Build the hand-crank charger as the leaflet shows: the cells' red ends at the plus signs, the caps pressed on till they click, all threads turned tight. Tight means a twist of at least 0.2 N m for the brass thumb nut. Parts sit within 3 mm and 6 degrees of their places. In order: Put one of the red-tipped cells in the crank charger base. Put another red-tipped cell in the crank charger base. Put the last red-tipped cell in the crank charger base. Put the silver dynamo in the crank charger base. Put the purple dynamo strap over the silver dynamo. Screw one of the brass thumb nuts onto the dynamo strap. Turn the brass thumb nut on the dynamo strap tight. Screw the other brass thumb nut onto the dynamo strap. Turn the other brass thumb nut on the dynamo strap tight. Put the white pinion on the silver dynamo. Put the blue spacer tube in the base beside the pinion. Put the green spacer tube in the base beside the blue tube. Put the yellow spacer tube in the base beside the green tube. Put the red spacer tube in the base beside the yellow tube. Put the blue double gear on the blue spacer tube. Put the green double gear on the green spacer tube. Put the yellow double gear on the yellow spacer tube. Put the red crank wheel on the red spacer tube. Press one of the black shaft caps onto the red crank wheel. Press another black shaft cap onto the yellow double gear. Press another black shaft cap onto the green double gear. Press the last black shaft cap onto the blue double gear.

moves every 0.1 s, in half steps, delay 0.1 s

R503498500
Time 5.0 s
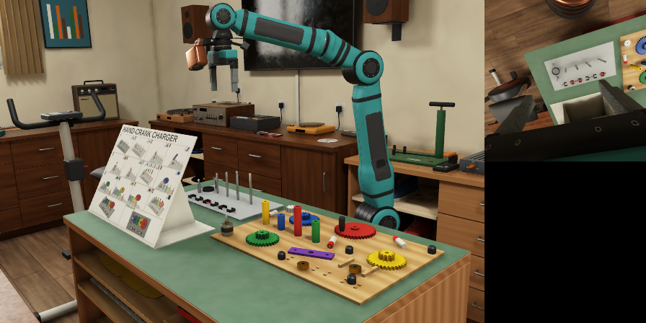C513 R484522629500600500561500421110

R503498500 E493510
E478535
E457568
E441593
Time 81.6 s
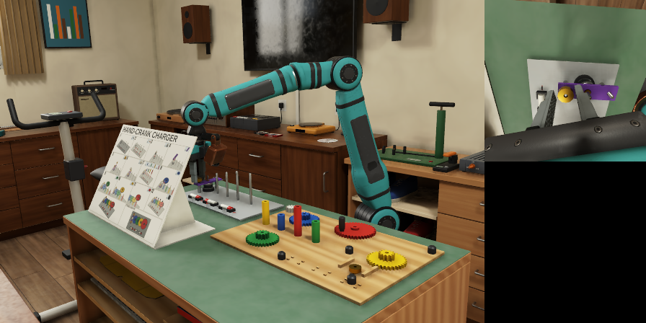C513 R458599628500600500536500593030

R502498499500442500500
hold
R502498500500500500500
R502498500500540500500
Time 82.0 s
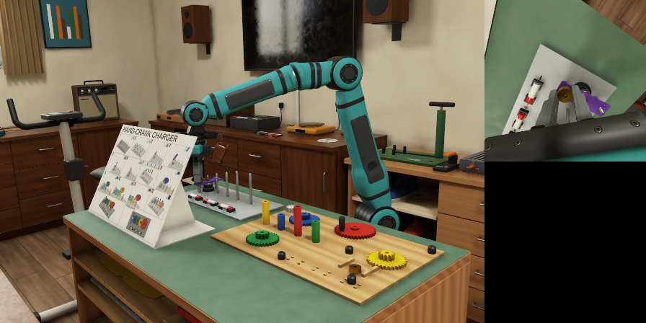C513 R458599628500600500512500599024

R502498500500584500500
R502498500500620500500
R502498499500636500500
R502498499500642500500
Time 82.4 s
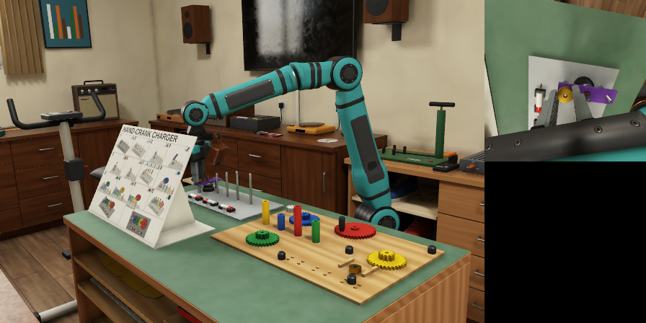C513 R458599628500600500562500578024

R502498499500642500500
R501498498500642500500
R501498498500642500500
R501498498499644502500
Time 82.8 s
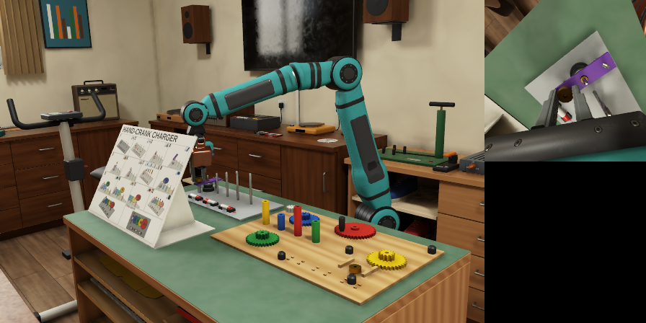C513 R459599628501600500600499509024

R500498498500644502500
R500498498500642502500
R499498498501642502500
R499498498501642502500
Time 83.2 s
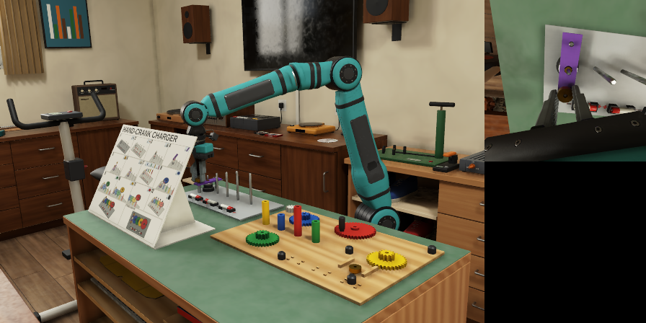C513 R459599628501600500575499434024

R500498497500644503500
R501498498500644503500
R503498499501642503500
R502498500500642500500
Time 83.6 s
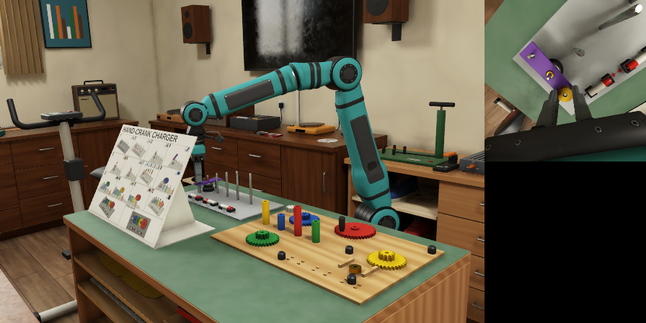C513 R458599628500600500504500400023

R502498500500642500500
R502498500500642500500
R502498499501642502500
R502498499500644500500
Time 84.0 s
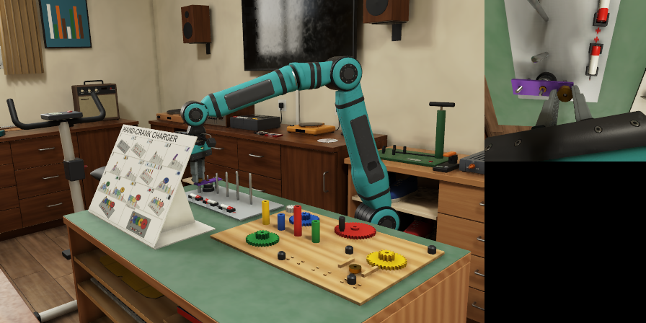C513 R458599628500600500431500428023

R501498499500644500500
R501498498500644500500
R501498498500642500500
R500498498500642500500
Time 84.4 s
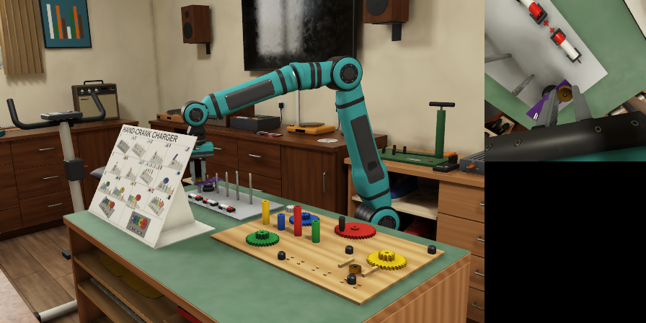C513 R459599628500600500400500501023

R500498498500642500500
R502498498500642500500
R501498497500614500500
R500498497500572500500
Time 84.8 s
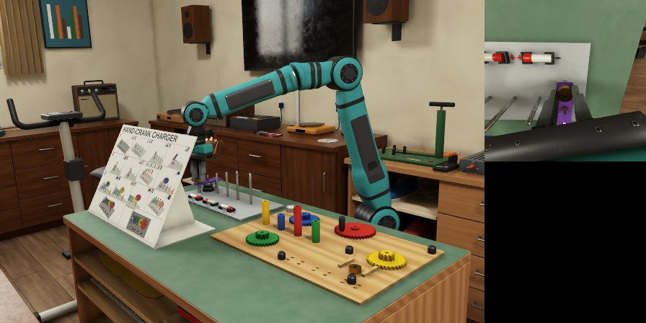C513 R459599628500600500430500571023

hold
hold
hold
hold
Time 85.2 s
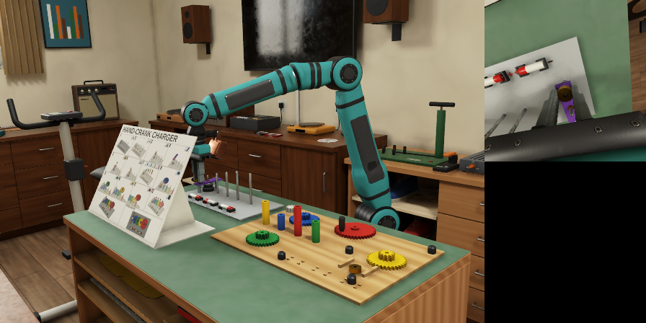C513 R459599628500600500441500581023

R503498500500500500500
hold
hold
hold
R503496500500500500500
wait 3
R503496500500500500510
hold
R503498500500498500500
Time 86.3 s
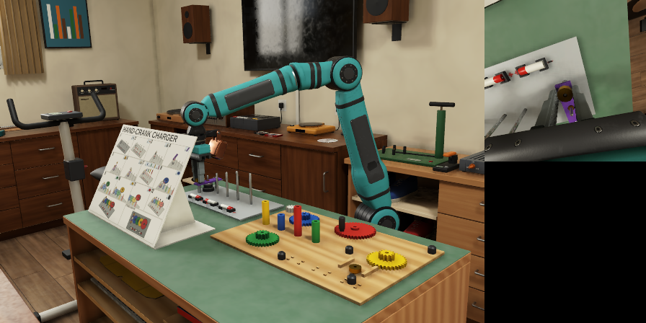C513 R459599628501600500441500581033

R500498500499470502500
R500498500499434502500
R500498500499400502500
R501498499501378501500
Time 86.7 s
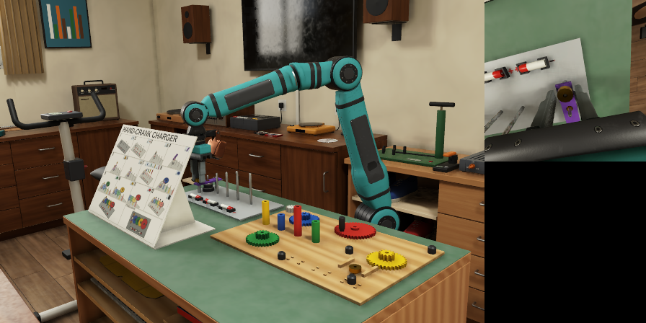C513 R459599628500600500426500567033

R502498499501366502500
R502498499500360500500
R502496499500358500500
R502496500500358500500
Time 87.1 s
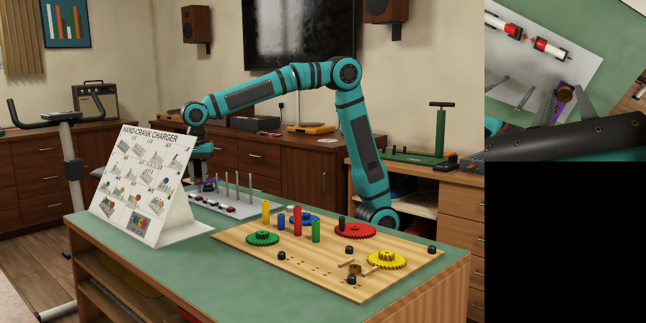C513 R458599628500600500400500498033

R502496500500358502500
R504496499499358502500
R503498499500358500500
R503498500500356500500
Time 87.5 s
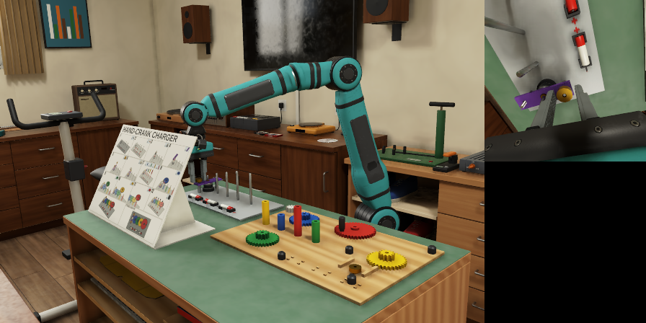C513 R458599628500600500432500427033

R503498500500356500500
R503496501498356501500
R504496499498358500500
R502496500500358500500
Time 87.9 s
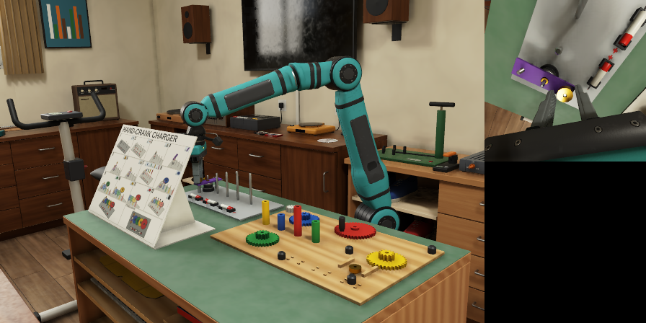C513 R458599628500600500507500400033

R502498500500358500500
R502498501500358500500
R503498499500358500500
R503496500499358501500
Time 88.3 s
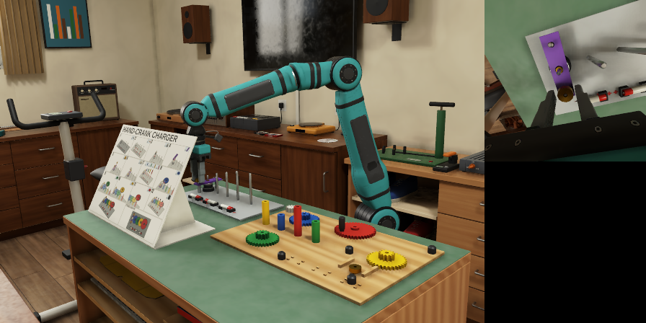C513 R458599628500600500570500429033

R502496499498356501500
R502496499500356500500
R502498500500358500500
R502498500500358500500
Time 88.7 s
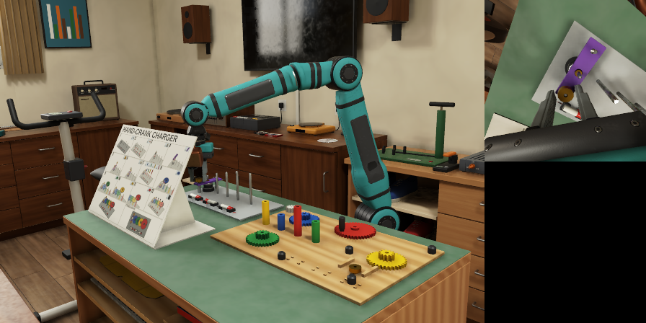C513 R458599628500600500599500512033

R502498500500358500500
R503496499500358500500
R503498500500358500500
R503498500500364500467
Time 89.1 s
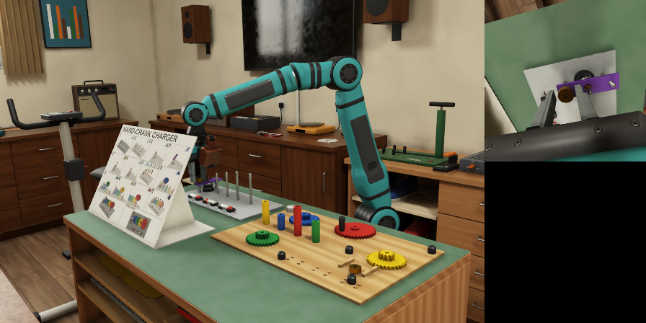C513 R458599628500600500560500580033

R503498501500402500500
R502498499502446499500
hold
R502498500502502500500
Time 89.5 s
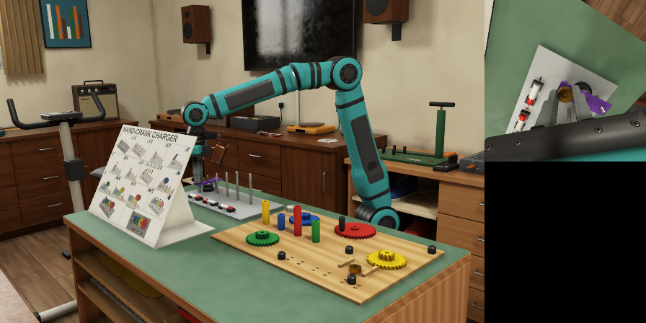C513 R458599628500600500512500599025

R502498500500544500500
R502498500500588500500
R502498500500624500500
R502498499500638500500
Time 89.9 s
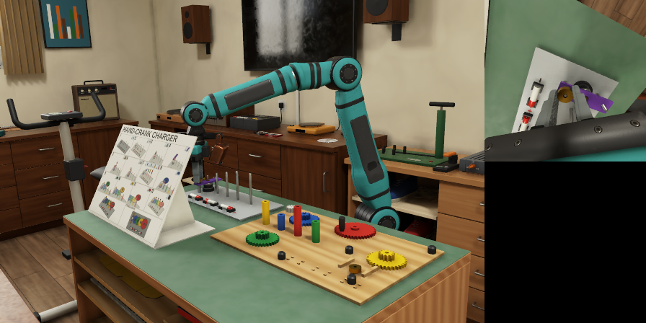C513 R458599628500600500538500592025

R502498499500642500500
R502498499500642500500
R501498498500642500500
R501498498500642500500
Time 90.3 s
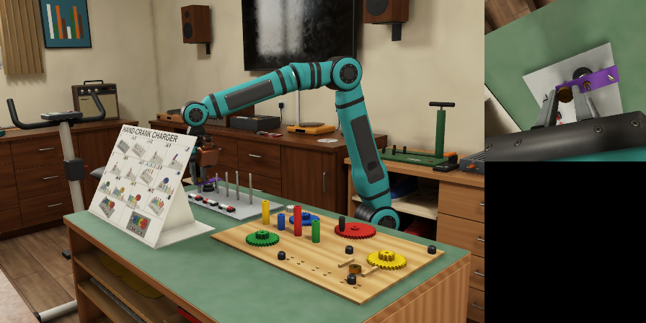C513 R459599628500600500593500537025

R501498498500642500500
R500498498500642500500
R502498498500642500500
R501498497501644502500
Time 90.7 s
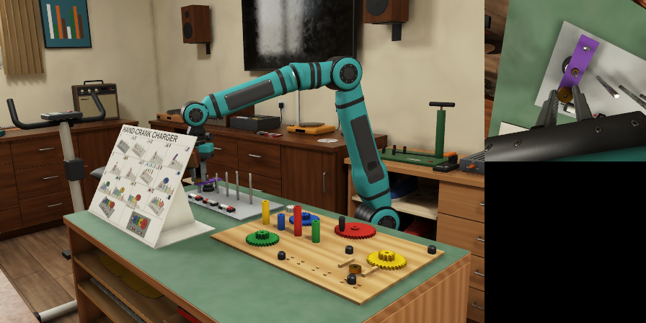C513 R459599628501600500591499458025

R501498497501630502500
R501498499501602501500
R500498500502574501500
R500498500501556503500
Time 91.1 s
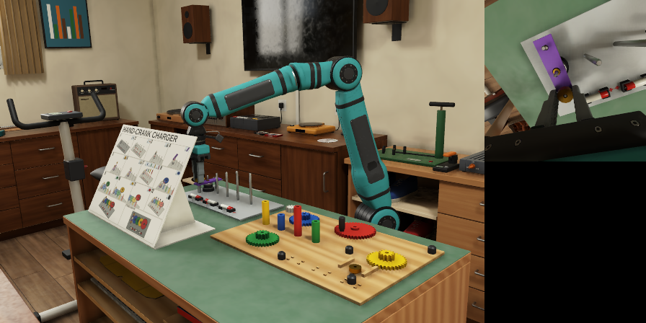C513 R459599628501600500543500410025

R500498500501550503500
R500498500499548502500
R501498498500556500500
R500498498500582500500
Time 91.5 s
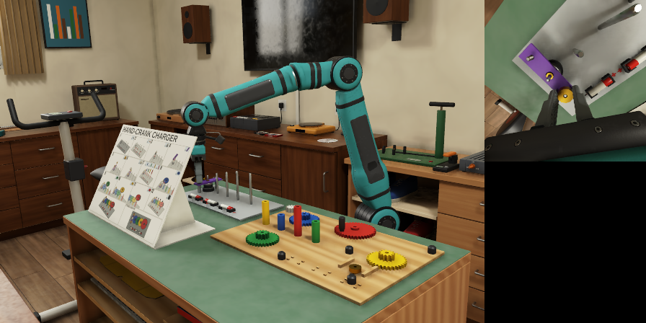C513 R459599628500600500515500401025

R500498498500612500500
R500498500502632502500
R500498500502640502500
R500498500503642501500
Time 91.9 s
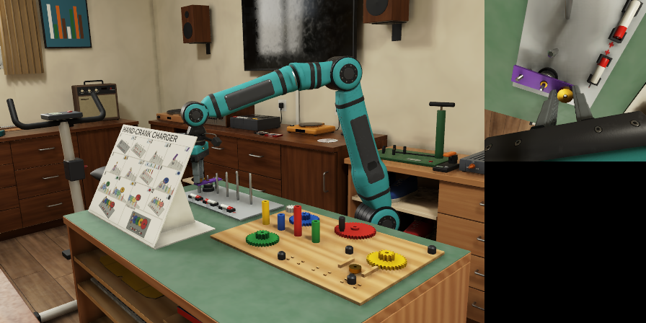C513 R459599628500600500455500411025

R500498500500642500500
R500498500500642500500
R500498500500642500500
R500498500500642500500
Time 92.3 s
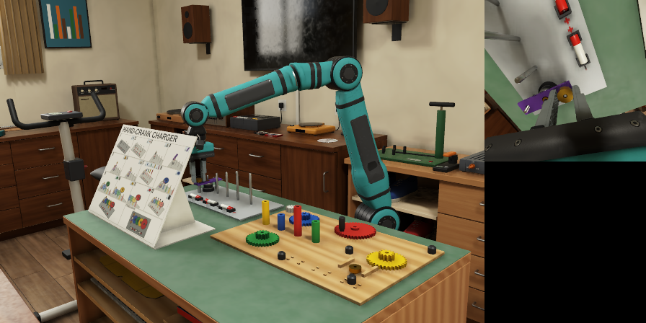C513 R459599628500600500405500470025

R500498500500644500500
R502498500500644500500
R502498500500642500500
R503498501500614500500
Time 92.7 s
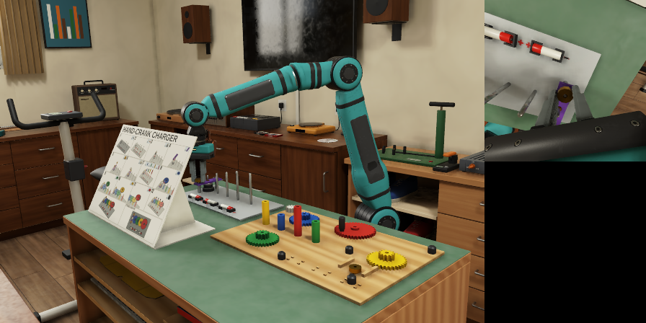C513 R458599628500600500413500549025

R503498500500570500500
hold
hold
hold
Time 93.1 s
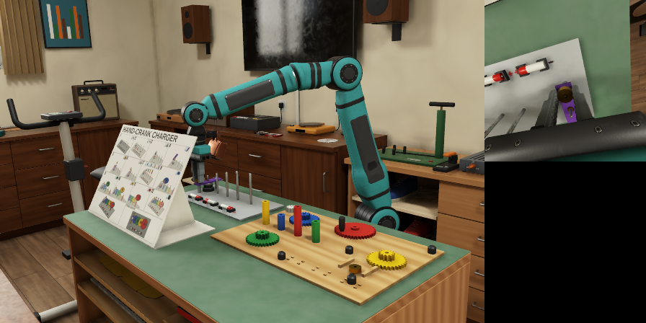C513 R458599628500600500439500579025

hold
R502496501500502500510
R502496501500502500509
hold
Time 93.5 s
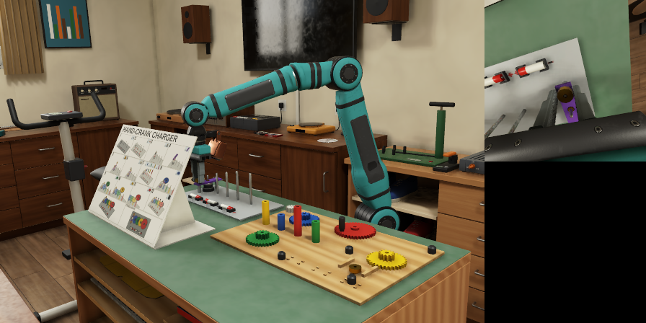C513 R458599628500600500440500580034

R503498500
R503498500500488500500
R503498500500450500500
R503496500500408500500
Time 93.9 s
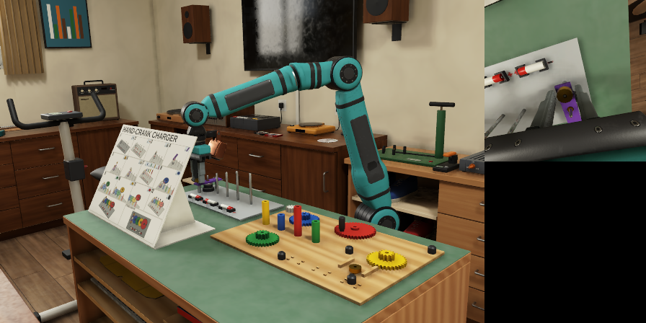C513 R458599628500600500437500578034

R501496498500376500500
R502496499500362500500
R502498499500358500500
R504498499501358502500
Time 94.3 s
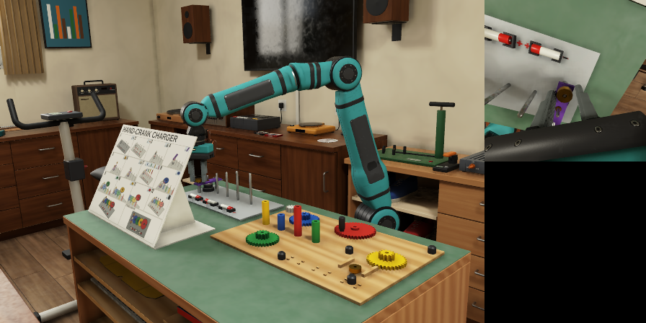C513 R458599628500600500403501522034

R504498500500358502500
R504496500500358502500
R502496501500358500500
R502496501500358500500
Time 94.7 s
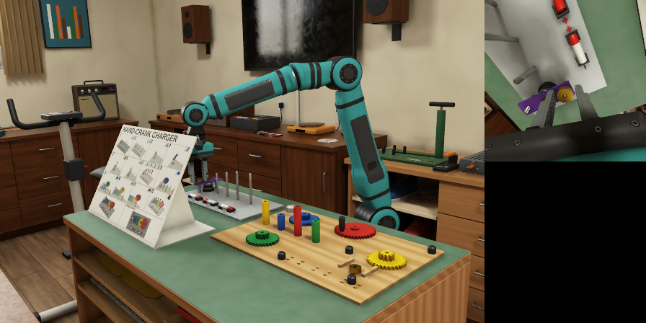C513 R458599628500600500423500437034

R503498500500358500500
R503498500500358500500
R502496499500358500500
R502496499498356501500
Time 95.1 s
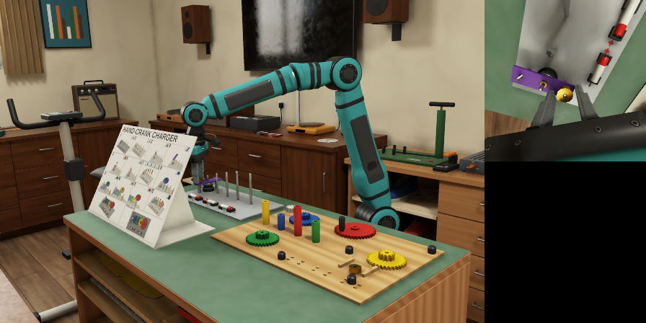C513 R458599628501600500492500400034

R502496500498356500500
R502498500498358500500
R502498501499358502500
R503498499499358502500
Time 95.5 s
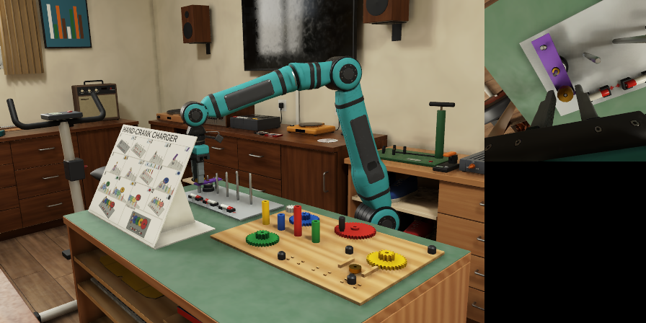C513 R458599628500600500567500426034

R503496500500358500500
R504496499500358500500
R502498499500358500500
R502498500500358500500
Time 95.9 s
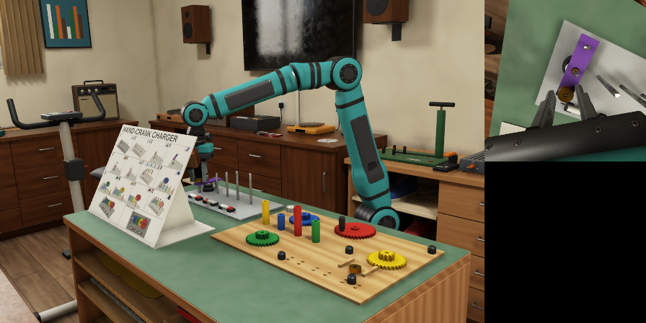C513 R458599628500600500600500497034

R502496500500358500500
R502496500500358500500
R503496499500358500500
R503498499500358500500
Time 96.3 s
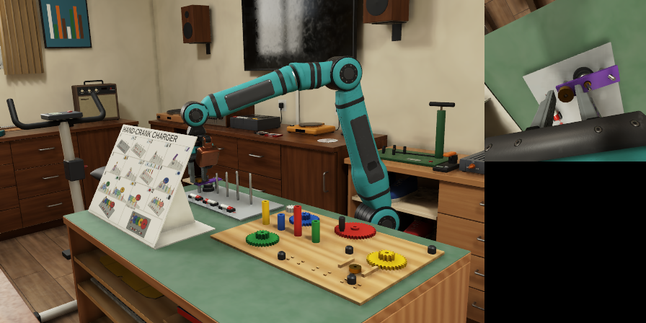C513 R458599628500600500571500570034

R503498500500360500466
R503498501500394500500
R503498501500438500500
R502498500
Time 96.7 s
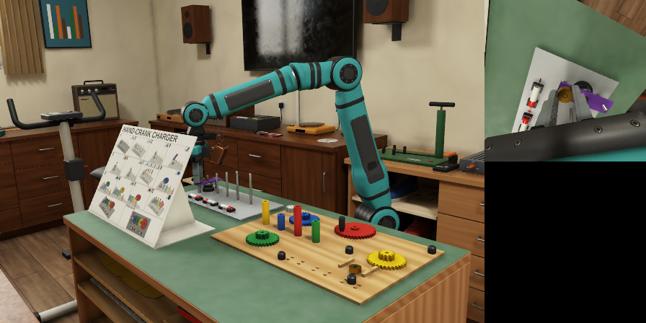C513 R458599628500600500515500599025

R502498500500496500500
R502498500500534500500
R502498500500580500500
R502498500500618500500
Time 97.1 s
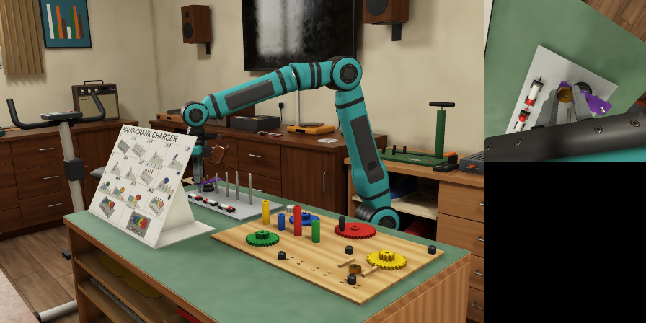C513 R458599628500600500528500596025

R502498499500636500500
R502498499500640500500
R502498499500642500500
R501498498500642500500
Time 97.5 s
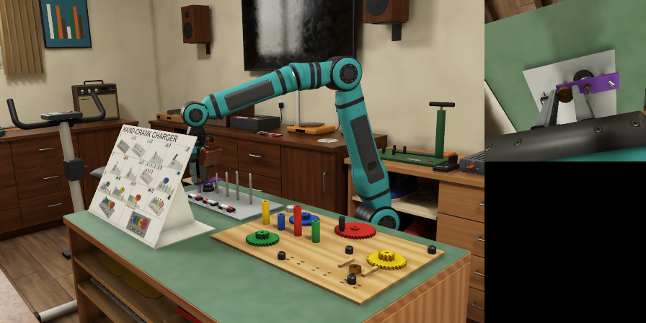C513 R458599628500600500587500549025

R501498498500644500500
R501498498500644500500
R500498498500644500500
R502498498500642502500
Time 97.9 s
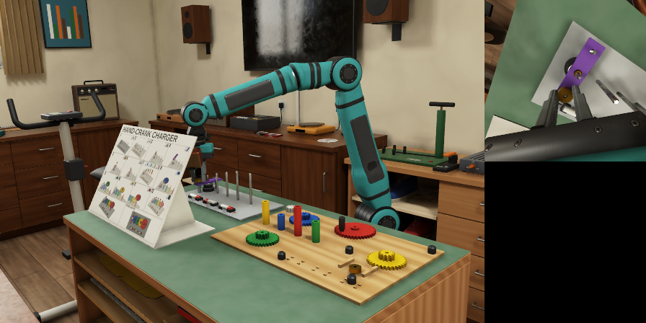C513 R459599628501600500595499470025

R501498497501642502500
R501498497501642502500
R502498499501642502500
R500498500500642500500
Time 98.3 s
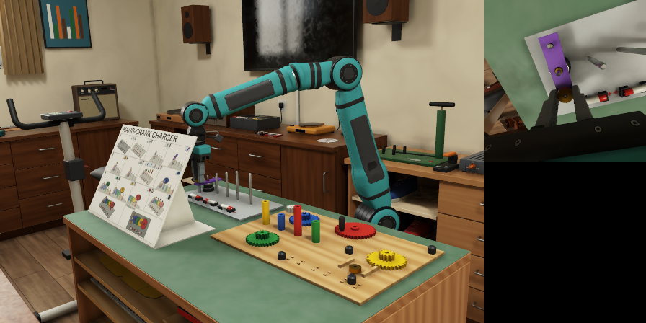C513 R459599628500600500545500410025

R500498500500642500500
R500498500500644500500
R500498500502644502500
R502498500502644502500
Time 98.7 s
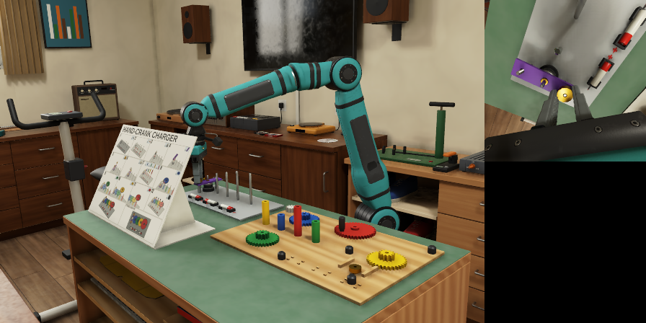C513 R458599628501600500466500406024

R502498499501642502500
R502498499500642500500
R501498499500642500500
R501498498500642500500
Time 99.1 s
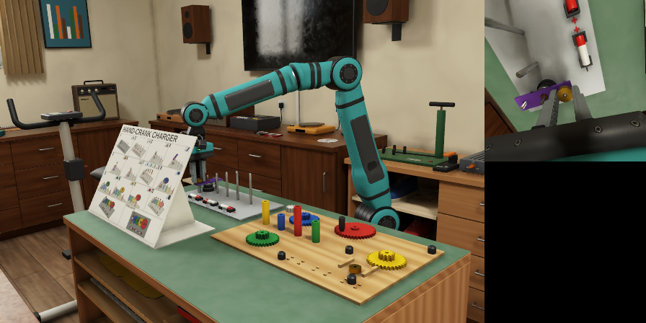C513 R458599628500600500408500460023

R501498498500642500500
R500498498500642500500
R502498498500644500500
R502498498500644500500
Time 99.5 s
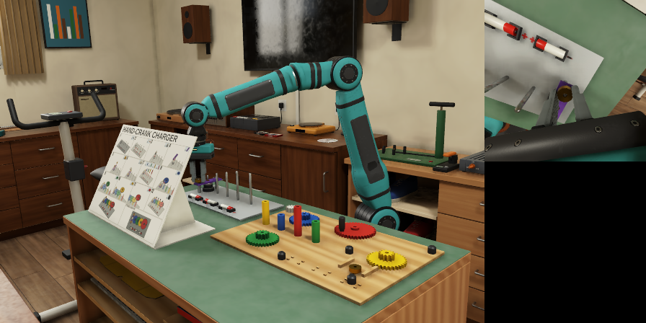C513 R459599628500600500408500539023

R501498497500618500500
R501498497500576500500
hold
hold
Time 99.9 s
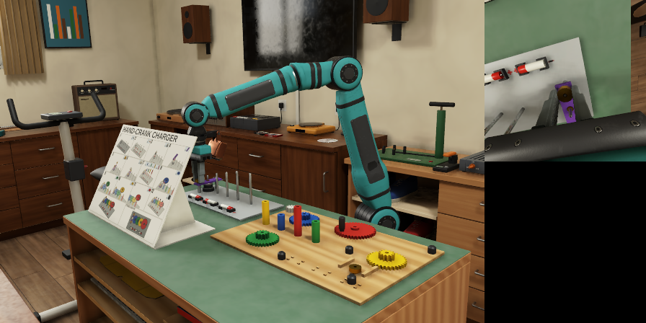C513 R459599628500600500439500579023

hold
hold
R503498500500500500500
hold
hold
hold
R503496500500500500500
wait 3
R503496500500500500510
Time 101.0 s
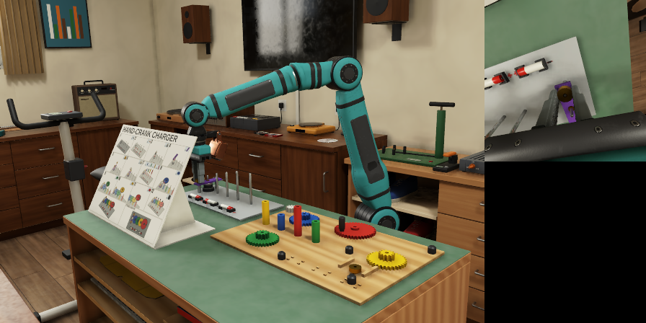C513 R459599628500600500441500581023

hold
hold
R503498500500474500500
R500498500500438500500
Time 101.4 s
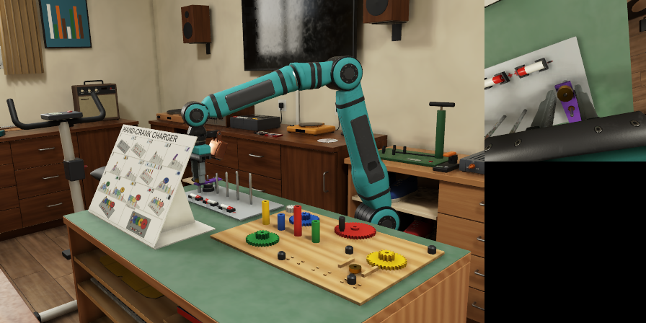C513 R459599628500600500439500580033

R498498499500402500500
R499498499500378500500
R502498499500366500500
R504496498500360500500
